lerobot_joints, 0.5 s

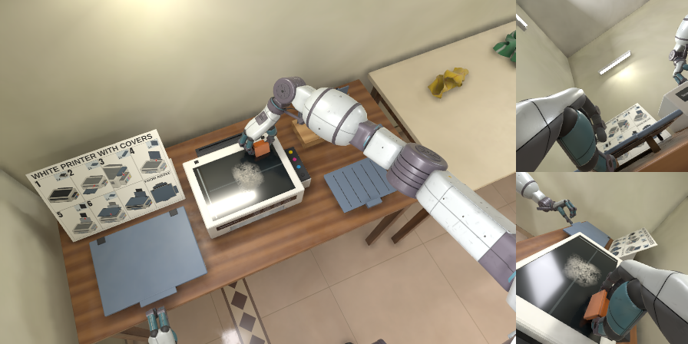R joints 74 9 -56 39 87 -73 -72, 851 -2 146, -1 0 -100, 4 100 0, 43, tips 21 26 153, 30 91 155, 6 89 153. L joints -13 25 14 86 6 45 25, 508 518 74, 96 -5 -27, -27 1 -96, 16, tips 21 -9 153, 29 -44 130, 7 -47 128. Torso joints 555. Base. Camera 241 284 1251, 42 -19 -89, -44 -90 -1
{"right_j1.pos": 74.1, "right_j2.pos": 9.4, "right_j3.pos": -56.3, "right_j4.pos": 38.5, "right_j5.pos": 87.2, "right_j6.pos": -72.7, "right_j7.pos": -71.7, "right_grip.pos": 36, "right_thumb_x.pos": 20.9, "right_thumb_y.pos": 26.2, "right_thumb_z.pos": 152.9, "right_index_x.pos": 30.1, "right_index_y.pos": 90.9, "right_index_z.pos": 154.6, "right_middle_x.pos": 6.1, "right_middle_y.pos": 88.5, "right_middle_z.pos": 153.4, "left_j1.pos": -13.0, "left_j2.pos": 25.4, "left_j3.pos": 14.5, "left_j4.pos": 85.9, "left_j5.pos": 5.6, "left_j6.pos": 45.3, "left_j7.pos": 25.5, "left_grip.pos": 13, "left_thumb_x.pos": 21.4, "left_thumb_y.pos": -9.4, "left_thumb_z.pos": 153.1, "left_index_x.pos": 28.6, "left_index_y.pos": -43.9, "left_index_z.pos": 130.1, "left_middle_x.pos": 7.4, "left_middle_y.pos": -46.9, "left_middle_z.pos": 127.8, "t1.pos": 555.2, "forward.pos": 0.0, "left.pos": 0.0, "turn_left.pos": 0.0}

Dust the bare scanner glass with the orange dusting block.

{"right_j1.pos": 73.6, "right_j2.pos": 13.4, "right_j3.pos": -59.1, "right_j4.pos": 47.6, "right_j5.pos": 86.4, "right_j6.pos": -69.5, "right_j7.pos": -66.4, "right_grip.pos": 20, "right_thumb_x.pos": 24.8, "right_thumb_y.pos": 61.9, "right_thumb_z.pos": 141.4, "right_index_x.pos": 29.0, "right_index_y.pos": 64.7, "right_index_z.pos": 147.4, "right_middle_x.pos": 6.2, "right_middle_y.pos": 74.7, "right_middle_z.pos": 149.6, "left_j1.pos": -13.1, "left_j2.pos": 25.4, "left_j3.pos": 14.5, "left_j4.pos": 86.2, "left_j5.pos": 5.6, "left_j6.pos": 45.2, "left_j7.pos": 25.4, "left_grip.pos": 13, "left_thumb_x.pos": 21.3, "left_thumb_y.pos": -9.3, "left_thumb_z.pos": 153.0, "left_index_x.pos": 28.6, "left_index_y.pos": -44.0, "left_index_z.pos": 130.1, "left_middle_x.pos": 7.4, "left_middle_y.pos": -46.8, "left_middle_z.pos": 127.7, "t1.pos": 554.9, "forward.pos": 0.0, "left.pos": 0.0, "turn_left.pos": 0.0}
